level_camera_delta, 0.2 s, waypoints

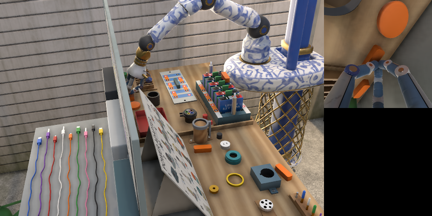R -194 802 1399, -38 92 -8, -91 -39 -16, 0, tips 0 -7 146, 6 4 148, -7 4 147. Base. Camera 838, -3 54 84, 100 5 0

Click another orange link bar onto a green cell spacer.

R500498500500500500500t500503499i495498497m505497497 B500500500
